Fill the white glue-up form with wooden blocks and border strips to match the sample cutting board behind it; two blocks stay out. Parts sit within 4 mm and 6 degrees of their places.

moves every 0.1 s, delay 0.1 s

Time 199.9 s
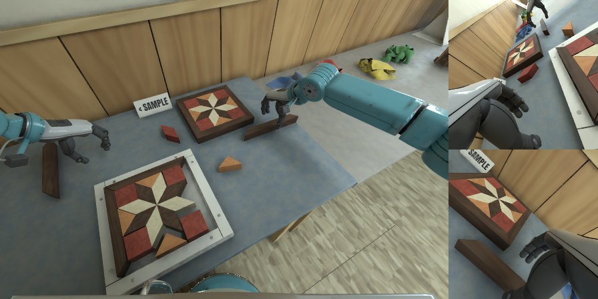C553 R544618371500600500457500590063t515508625i521586626m504586626e599562293 L411610328500600500437500423043t515482624i521424625m504424625e369546245

L445501498500516500500
L445502499500516501500
L448506499500514501500
L454512499500512500500e506508522
L465517499500510500500
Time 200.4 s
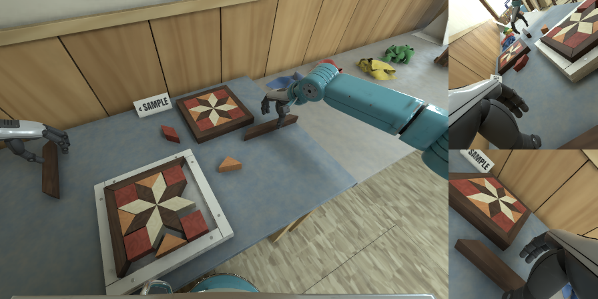C553 R544618371500600500457500590063t515508625i521586626m504586626e599562293 L381611327500600500418500442043t515482624i521424625m504424625e370548247

L479519500500506501500
L490517499
hold
L500502500500500501500
hold
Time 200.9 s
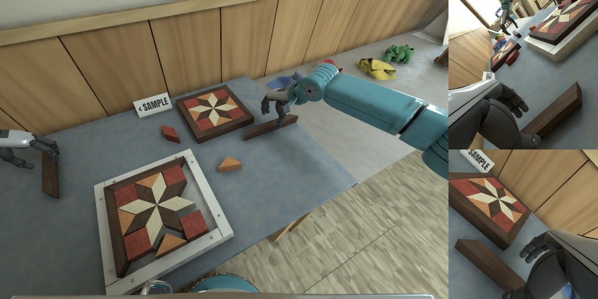C553 R544618371500600500457500590063t515508625i521586626m504586626e599562293 L371618326501600500413501450043t515482624i521424625m504424625e372552254

hold
R498491498t500504500i500496500m500495500
R494482493500501500500
R485480484500503500500t500504500i500496500m500495500
R475484474500504500500t500504500i500496500m500497500
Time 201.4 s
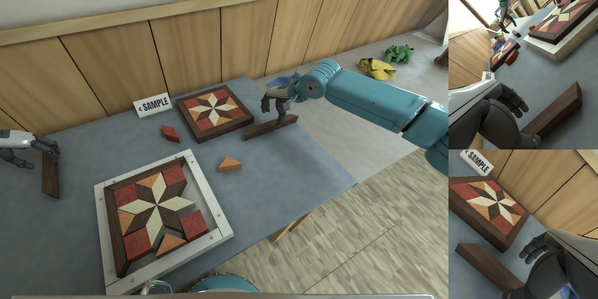C553 R543614370500600500458500591058t515510625i521583626m504582626e600560293 L371618326500600500413500451043t515482624i521424625m504424625e372552254

R468490466500505500500i500498500
R465495462500506500500t500501500i500498500
R463499460499506500500t500502500i500498500m500498500
R462500460499506500500t500501500i500499500m500500499e485505506
R462502460499506500500e480506508
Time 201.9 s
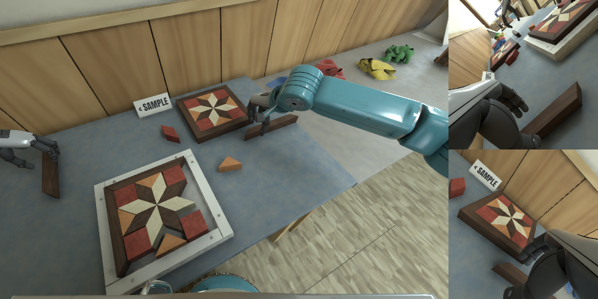C553 R527609352500600500467500594051t515513625i521579626m504579626e599562293 L371618326500600500413500451043t515482624i521424625m504424625e372552254

R464504461500507500500e476509508
R467510465500506500500
R472515470499504500500
R482518480499503500500
R491518490
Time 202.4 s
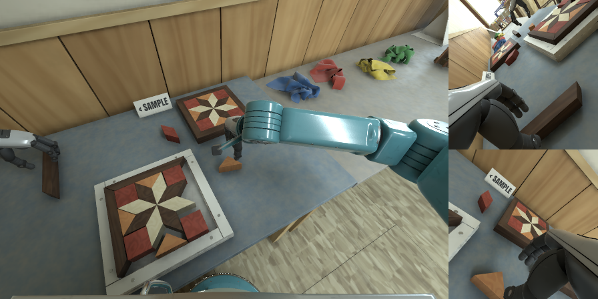C553 R509613333500600500477500597050t515514625i521579626m504580625e587568296 L371619326500600500413500451043t515482624i521424625m504424625e372552254

R496512496 L500500500
R499505499
hold
hold
R501508501500501500500t500505500i500495500m500496501
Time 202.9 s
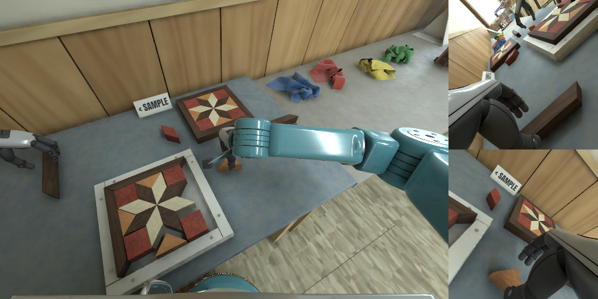C553 R506618330500600500478500598050t515514625i521579626m504580625e585571295 L371619326500600500413500451043t515482624i521424625m504424625e372552254

R501515501
R501515500500501500500i500494500m500495500
R500511500t500504500i500494500m500494500
R500506500t500504500i500494500m500494500
Rt500504500i500494500m500495500
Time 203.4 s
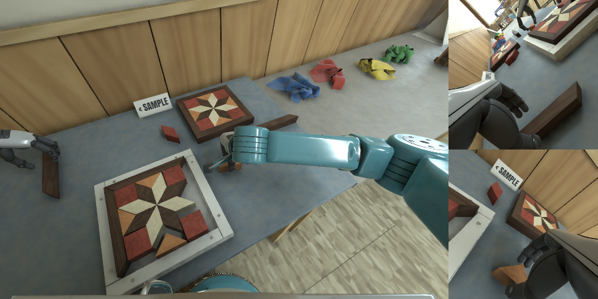C553 R506624331500600500480500598039t515519625i521572626m504574625e584574294 L371619326500600500413500451043t515482624i521424625m504424625e372552254

Rt500505500i500494500m500494500
Rt500505500i500494500m500494500
Rt500505500i500493500m500495500
Rt500503499i500497499m500499499
Rt500509498i500495498m500498499
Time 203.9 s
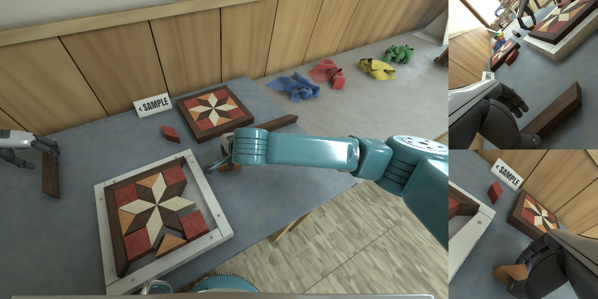C553 R506624331500600500480500598027t516523625i521565626m504567626e584574294 L371619326500600500413500451043t515482624i521424625m504424625e372552254

Rt501514496i499493497m500497498
Rt501514496i499492497m500496498
Rt501514496i499491497m500495498
Rt501513497m500494498
R500498500
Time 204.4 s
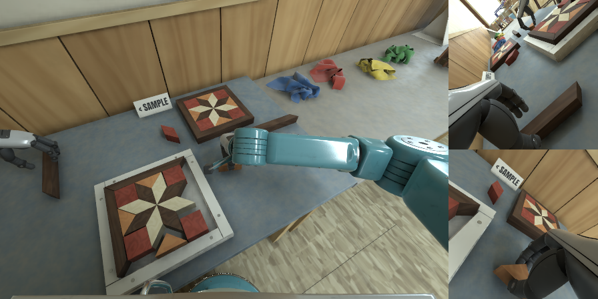C553 R506624331500600500480500598025t516525624i521564625m504567625e584574294 L371619326500600500413500451043t515482624i521424625m504424625e372552254

R500489500
R500477500e501487506
R499465499500497500500e502480509
R497459497500494500500e502478509
R495467495500488499500
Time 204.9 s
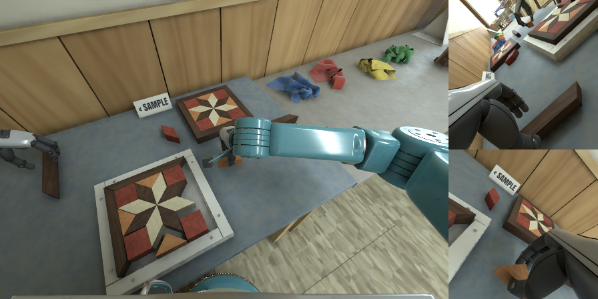C553 R506615330500600500478500598025t515525624i521564625m503566625e585569296 L371619326500600500413500451043t515482624i521424625m504424625e372552254

R493481492500483500500
R491492490500481500500
R491497490500480500500
R491499490500480500500
R491500491500480500500
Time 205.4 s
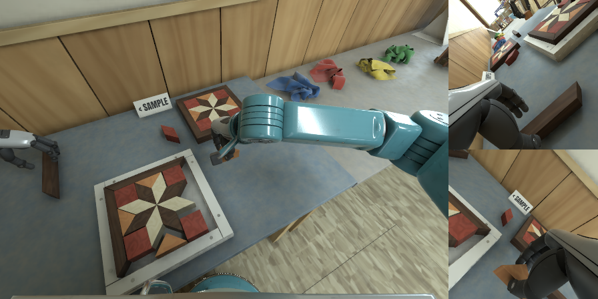C553 R502606326500600500451500587025t515525624i521564625m503566625e588564297 L371619326500600500413500451043t515482624i521424625m504424625e372552254

R491500491499480500500
R491500490499480500500
R491500490500480501500e503494501
R492500490500481501500
R492500491500481500500
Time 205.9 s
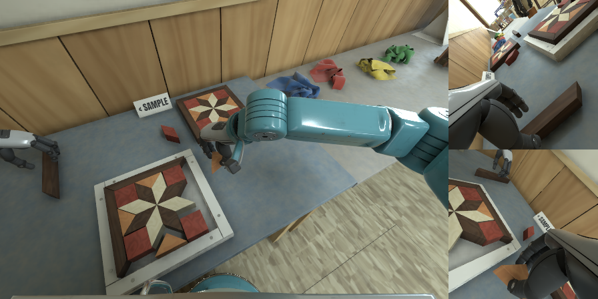C553 R497606321500600500422500563025t515525624i521564625m503566625e589562298 L371619326500600500413500451043t515482624i521424625m504424625e372552254

R491500491500480500500
R491500490500480500500
R491500490500480500500
R491500490500480500500
R491500490499480500500
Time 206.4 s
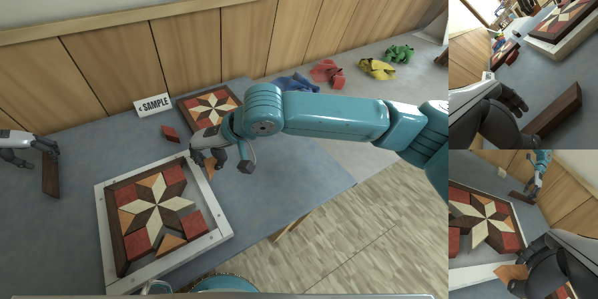C553 R493606316500600500405500531025t515525624i521564625m503566625e588560299 L371618326500600500413500451043t515482624i521424625m504424625e372552254

R492500490499481500500
R491500490500481500500
R491500491500480500500
R491500490500480500500
R492500490500480500500t500513497
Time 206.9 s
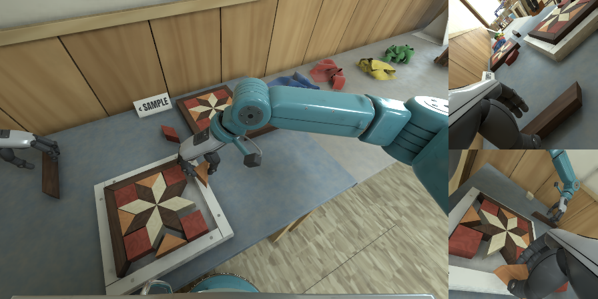C553 R488606310500600500400500495025t515525624i521564625m503566625e582559301 L371618326500600500413500451043t515482624i521424625m504424625e372552254

R492500490500480500500
R492502491500482500500
R492504492500484500500
R494507494500487500500e488502501
R496509496500491500500e492502500
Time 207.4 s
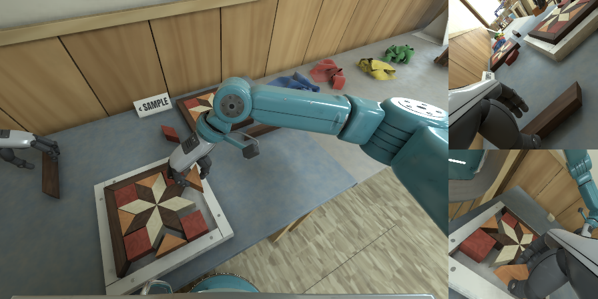C553 R484606305500600500408500461025t515525624i521563625m503566625e574561302 L371618326500600500413500451043t515482624i521424625m504424625e372552254

R498507498
R499503499500499500500
hold
hold
R501502500500497500500
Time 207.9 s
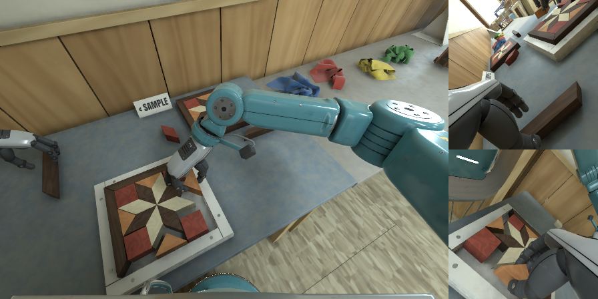C553 R483609304500600500411500454025t515525624i521563625m503566625e572562302 L371619326500600500413500451043t515482624i521424625m504424625e372552254

R502504500500494500500
R501507500
R500511501500498500500
R500513500
R500514500
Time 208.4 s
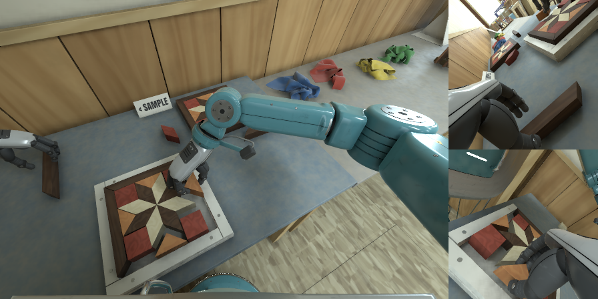C553 R483612304500600500414500449025t515525624i521563625m503566625e571564301 L371619326500600500413500451043t515482624i521424625m504424625e372552254

R500513500
R500511500
R500508500
R500506500
hold
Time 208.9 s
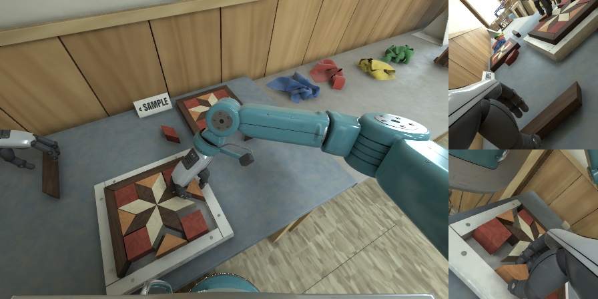C553 R483619304500600500414500449025t515525624i521563625m503566625e570567300 L371619326500600500413500451043t515482624i521424625m504424625e372552254

hold
Rt500510498i499494499m501496499 L500507500t500497500i500502500m500503500
Rt500503500i500498500m500499500 L500513499t500495500i500504500m500505500
R501501501t500499500i500501500m500501500 L501514499t500495500m500505500
R502500501t500499500m500501500 L500510500t500496500i500504500m500505500
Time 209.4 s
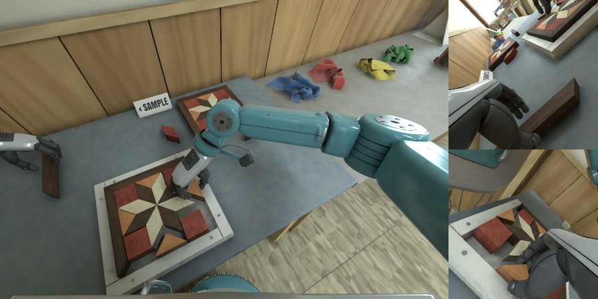C553 R483619304500600500414500449026t515524624i521564626m503567625e570567300 L371622326500600500413500451037t515479624i521427625m504428625e373553255

R503499502t500498500i500502500m500502500 L500506500t500496500i500503500m500505500
R502497502t500498500i500502500m500502500 Li500504500m500505500
R501493501 Lt500496500m500505500
R501489500t500500499i500501499m500501499 Lt500496500i500503500m500505500
R500487500t500501500 Lt500496500i500503500m500505500
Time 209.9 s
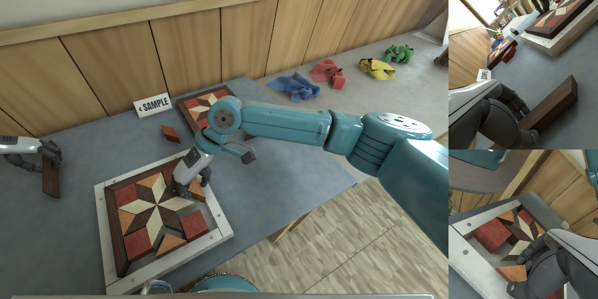C553 R484617305500600500414500449031t515522624i521567625m503570625e571567300 L371624326500600500413500451025t515474624i521432625m504435625e373554255

R500488500i500503500m500501500 Lt500496500i500503501m500501500
R500493500 Lt500501500i500503500
Li500504500
Ri500501500m501500500 Li500506500
Li500503500
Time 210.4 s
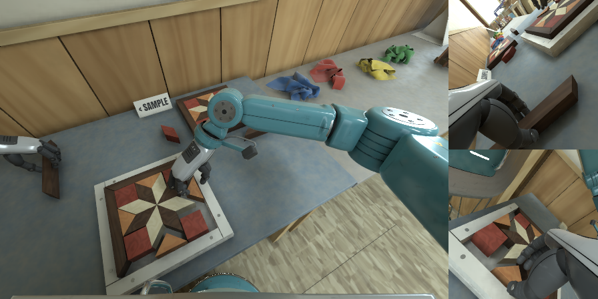C553 R484613305500600500414500449032t515523624i521570625m503571625e571565301 L371624326500600500413500451022t515474625i521436625m504436626e373554255

Lt500492499i500502499m500503499
Lt501486496i499505497m501505498
Lt501482495i499508497m501506498
Li499509497
R500499500500501500500t500497500i500503500m500503500 L500498500t501485496i500510497
R503494503500503500500t500495500i500505500m500505500 L500490500
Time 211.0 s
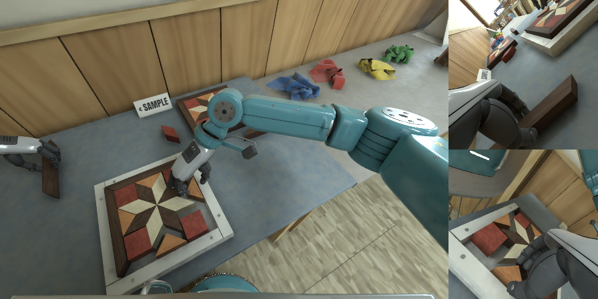C553 R484613305500600500414500449032t515523624i521570625m504571625e571565301 L371624326500600500413500451019t515471624i521437625m504437625e373554255

R507490508500506500500i500505500e510491502 L501478500
R513491514500510500500 L505466498500502500500
R518495519500513500500 L510461495500505500500
R521498523500516500500 L523467487500510500500
R522499524500518500500 L535479479500515500500
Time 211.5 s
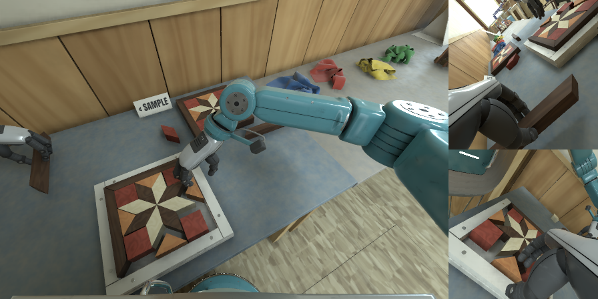C553 R489610310500600500408500461042t515518624i521576625m504576625e578562301 L373611325500600500411500453019t515471624i522438625m505437625e371549251

R523499525500519500500 L541489476500518500500
R523500526500519500500 L543496475500519499500
R523500526500518500500 L544500475499520499500
R524500525500518500500 L544501475499520499500
R524500525501518500500 L544500475499520499500
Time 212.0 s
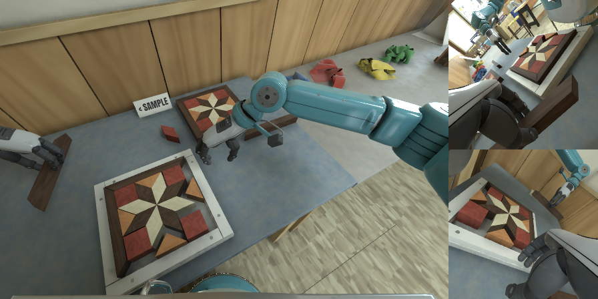C553 R501609324500600500400500494042t515518624i521576625m504576625e589560298 L394606313499600500401499483019t515471624i522438625m505437625e369545243

R523500526501518500500e516494494 L543500474500519499500
R523500526500519500500e514493495 L543500475500519499500
R523500526500519500500 L543500475500519500500
R523500526500519500500 L544501475499520500500
R523500526500518500500 L544500475499519499500
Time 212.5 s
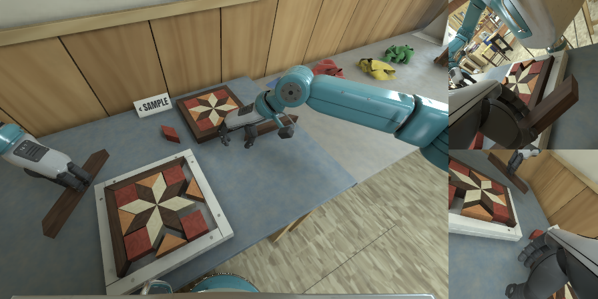C553 R512609336500600500403500525042t515518624i521576625m504576625e598558295 L415606301500600501401499515019t515471624i522438625m505437625e369545243

R524500525501518500500 L543500475499519499500e505505518
R523500525501518500500 L542500475500519500500
R523500526500519499500 L543499476500519500500
R523500526500519500500 L543500475499519499500
R523500526500518500500 L543500475499519499500
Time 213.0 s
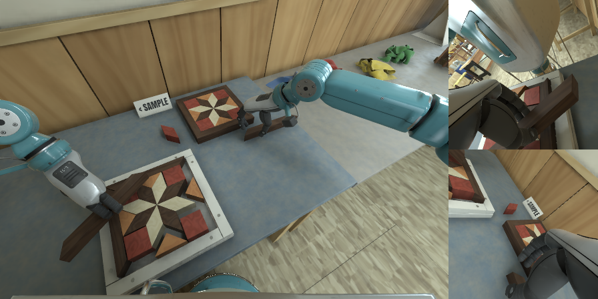C553 R526610351500600500419500559042t515518624i521576625m504576625e601557293 L440606286499600500415499552019t515471624i522438625m505437625e372549253

R523500525500518500500 L543500475500519499500t502485496i499509497m500507497
R523501525501519500500 L543499475500519500500
R523504525501518499500 L542500475500519500500e531515542
R522510523500517499500 L540502477500518499500e535514540
R518515520500515500500 L535504480499515499500
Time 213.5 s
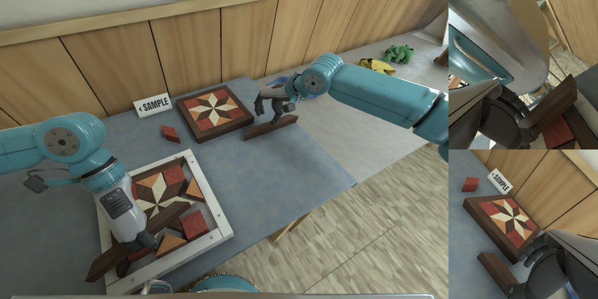C553 R538610365500600500444500583042t515518624i521576625m504576625e602557293 L463606273499600500438499579019t516471624i521438625m504438625e384558273

R512518513500510500500 L526507485499511500500
R506518507501505500500 L518509490500508500500
R502512502 L509506494
L503502498500501499500
hold
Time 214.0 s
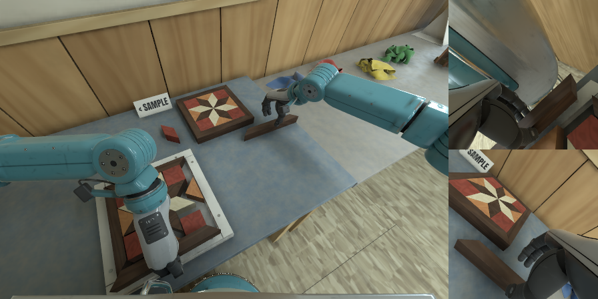C553 R544618371500600500458500591042t515518624i521576625m504576625e599560293 L475609266499600500454500589019t516471624i521438625m504438625e397564285

hold
L500501501500501500500
L500504500500503500500
L500507500
L500509500
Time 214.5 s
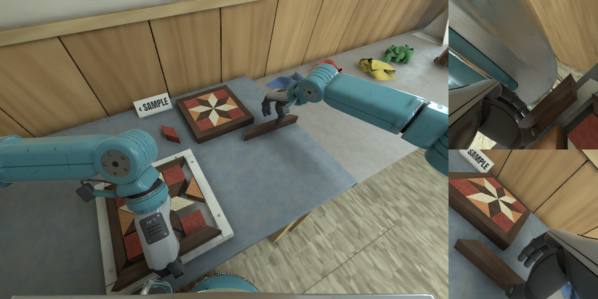C553 R544618371500600500457500590042t515518624i521576625m504576625e600560293 L476610266500600500456500590019t516471624i521438625m504438625e398565285

L499508501
L498506503
L497503505
L497501507
L497499507
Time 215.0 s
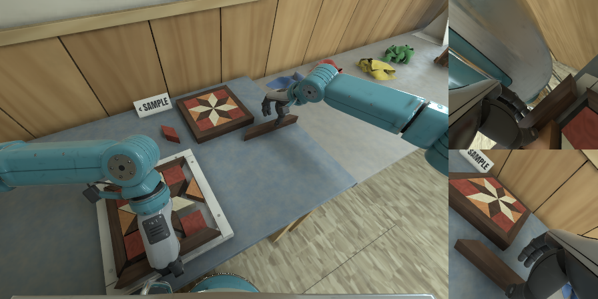C553 R544618371500600500457500590042t515518624i521576625m504576625e600560293 L475614267500600500457500590019t516471624i521438625m504438625e397566284

L496499507
L496500507
L497500506
L498500505
L498499504
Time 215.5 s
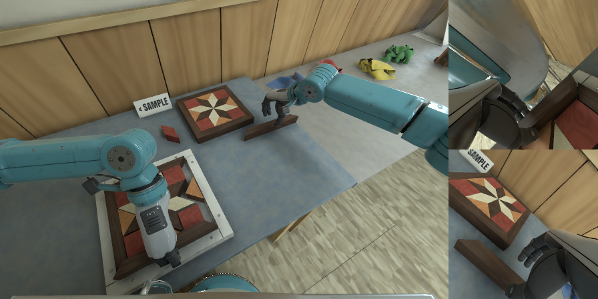C553 R544618371500600500457500590042t515518624i521576625m504576625e600560293 L473614270500600500457500590019t516471624i521438625m504438625e396565283

hold
L499500502
L500502501
L500504500t500485496m500506498
L500505500
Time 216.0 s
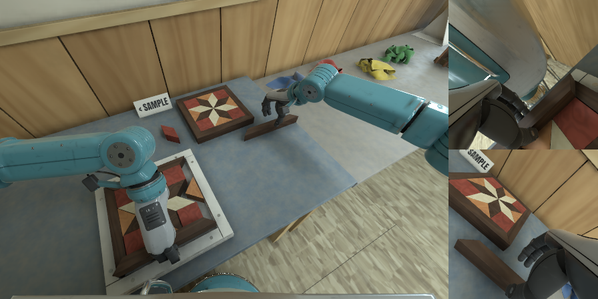C553 R544618371500600500457500590042t515518624i521576625m504576625e600560293 L472614272500600500457500590019t516471624i521438625m504438625e396565283

L500504500
L500503500
hold
hold
R501508500t500504500i500498500m500498500e499499501 Lt500489497i500507498m500504498
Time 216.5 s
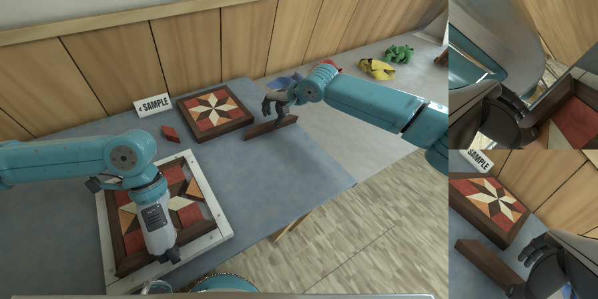C553 R544618371500600500457500590042t515518624i521576625m504576625e600560293 L472616272500600500456500590019t516471624i521438625m504438625e396566283

R501515500t500506500i500496500m500495500 Lt500496499i500502499m500501499
R501514500i500496500 Lt500501500i500499500m500499500
R500511500t500504500i500496500m500495500 Li500499500m500499500
R500506500t500504500i500496500m500495500 Lt500502500i500499500m500499500
Ri500496500m500495500 L500499500t500503500i500498500m500498500
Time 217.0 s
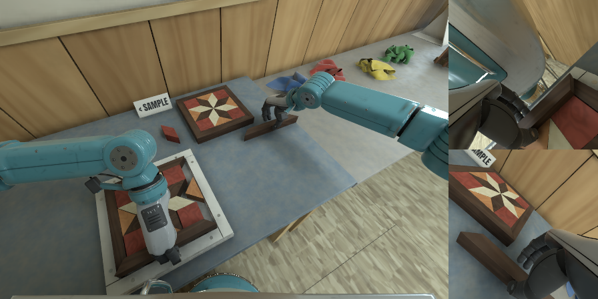C553 R544624371500600500457500591032t515524624i521572625m504571625e599562293 L472616272500600500457500590021t516472624i521436625m504436625e396566283

Rt500504500i500496500m500495500 L500495500t500507500i500495500m500493500
Rt500499500i500496500m500495500 L500490500i500494500m500493500
Ri500496500m500495500 L500487500t499503500i500495500
Ri500496500m500498500 L500488500
Ri500496500m500501500 L500493500
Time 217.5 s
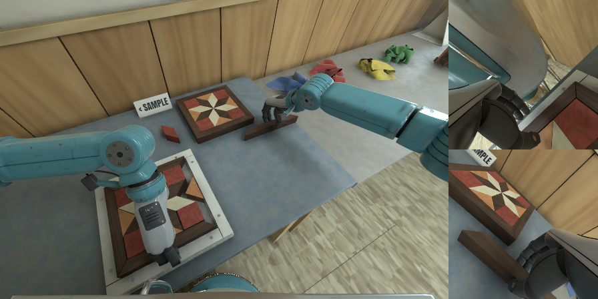C553 R544624371500600500457500590023t515526624i521565625m504563625e599562293 L472612272500600500457500590034t516478624i521430625m504429625e396565283

Ri500496500
Ri500495500
Rt500504499i500498499m500498499
Rt501511498i499496498m500496499 L500500500
Rt501517496i499493497m500494498
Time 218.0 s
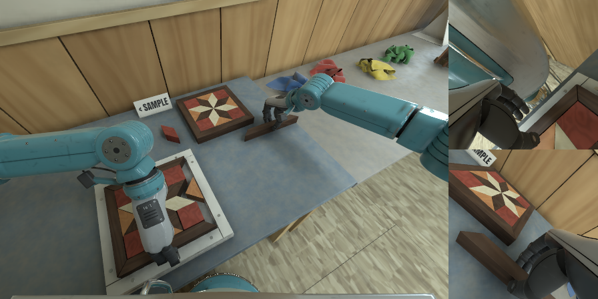C553 R544624371500600500457500590023t515525624i522561626m504564625e599562293 L472611272500600500457500590035t515478624i521429625m504428625e396564284

Ri499491497
Ri500490497m500495498
R500498500m500494498 L499500500
R500490500t502515496 L494498501500497500500
R499478500 L487497502500493500500
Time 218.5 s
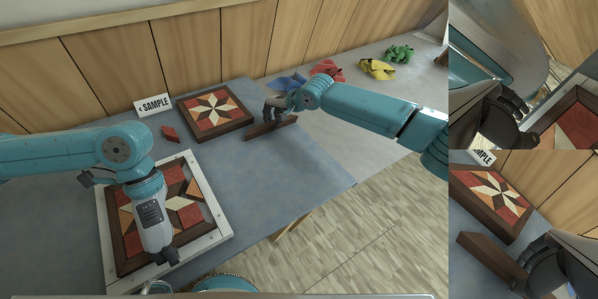C553 R544624371500600500457500590019t515527624i522561625m504562625e599562293 L472611272500600500456500590035t515478624i521429625m504428625e396564283

R497466498500499500500 L479497503500488500500
R494460494499496500500 L473498504500485500500
R488467486499490500500 L469498505500483500500
R481478479500484500500 L466498505500482500500
R478490475500481500500 L465499505500481500500
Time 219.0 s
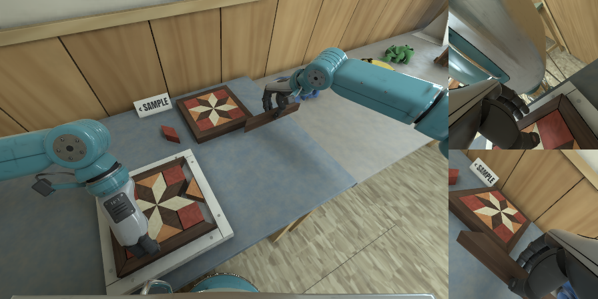C553 R541608367500600500448500586019t515527624i522561625m504562625e602556293 L459609274500600500435500576035t515478624i521429625m504428625e382559271

R477496474500481500500 L465499505500481500500
R477499474499481500500 L466499505500481500500
R477500475499481500500e498498502 L466499506500481500500
R477500475500480500500 L466499506500481500500
R477500475500481500500 L465499505500482501500
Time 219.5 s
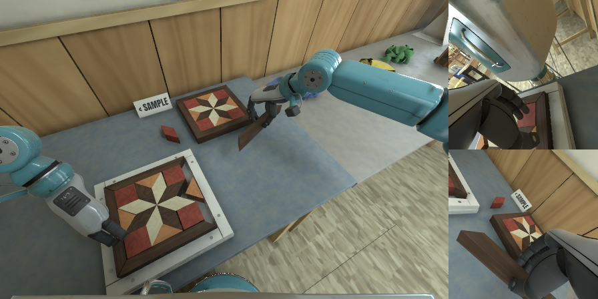C553 R528606353500600500422500562019t515527624i522561625m504561625e603555293 L441608277501600500413501549035t515478624i521429625m504428625e370549247

R477500474499481500500 L465498505500482501500
R477500474499481500500 L466498505500481500500
R477499475500481500500 L466499505500481500500
R477499475500481500500 L466499506500481500500
R477500474499481500500 L466499506500481500500e501489474
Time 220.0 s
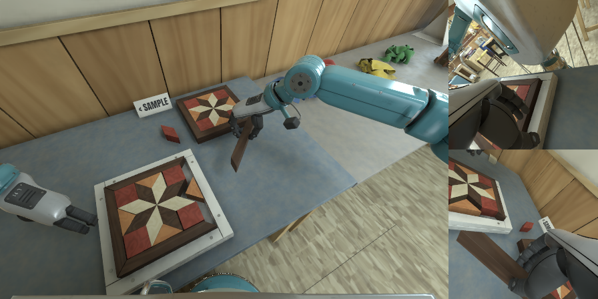C553 R516605340500600500405500531019t515527624i522561625m504561625e599556294 L422608279500600500401500516035t515478624i521429625m504428625e367538229

R477500474499481500500 L465499505500481500500
R477500475500481501500 L465499505500481501500
R477500475500481500500 L466499505500482501500
R477500475500481500500 L469499505500483500500
R477500474500481500500 L472499504500485500500
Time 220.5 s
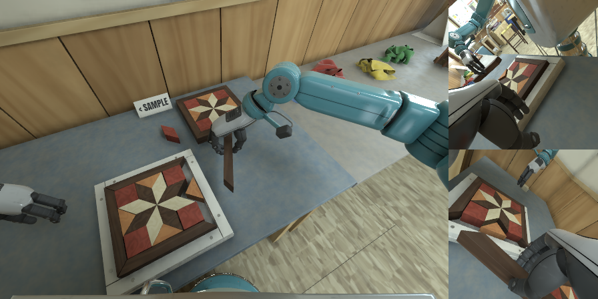C553 R504606326500600500400500496019t515527624i522561625m504561625e592559297 L404607282500600500402500482035t515478624i521429625m504428625e368533218

R477500474499481500500 L478500503500488500500
R478500475499481500500e478500507 L485499502500491500500
R479502477500483500500e479500506 L492500501
R482504480500485500500e480502505 L497500501
R486507484500488500500
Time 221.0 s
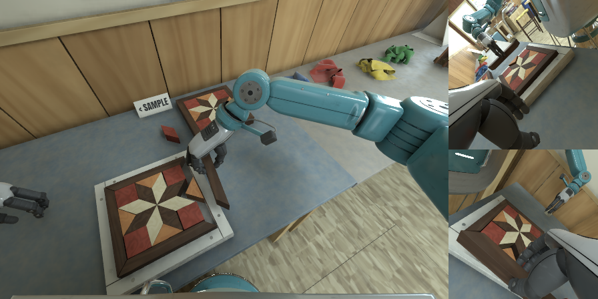C553 R492607313500600500407500463019t515527624i522561625m504561625e581560301 L395607284501600500406501466035t515478624i521429625m504428625e369531214

R490509489500492500500
R495506495
hold
hold
R500502499500499500500t500515496i499491497
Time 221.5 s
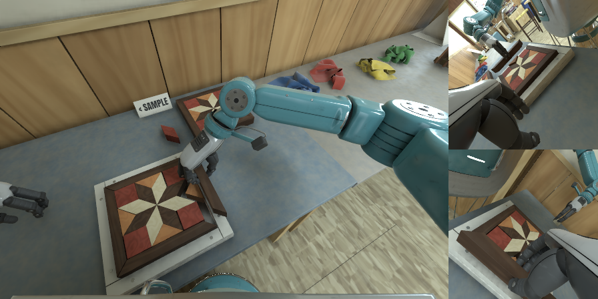C553 R489609309500600500411500454019t515527624i522561625m504561625e576561301 L395607284500600500406500466035t515478624i521429625m504428625e369531214

R500504499
R500508499
R500511500
R499510499
R497506499
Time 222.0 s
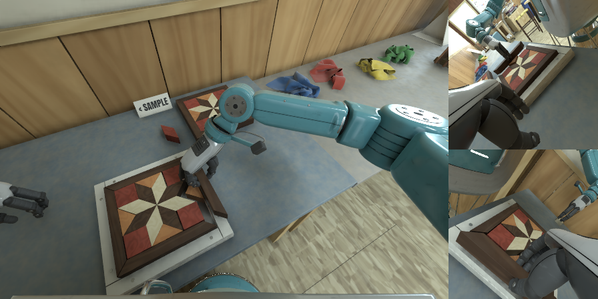C553 R489613309500600500411500454019t514527624i521561625m504562625e576563301 L395607284500600500406500466035t515478624i521429625m504428625e369531214

R495503498
R494501496
R493500496
R493499496
R493499497
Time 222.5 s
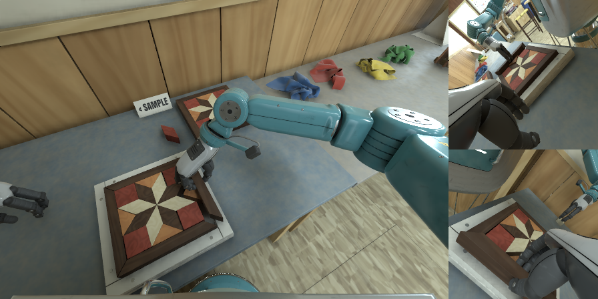C553 R486614307500600500411500454019t514527624i521561625m504562625e574564301 L395607284500600500406500466035t515478624i521429625m504428625e369531214

R494500497
R495500497
R497500498
R498499499
R498500499
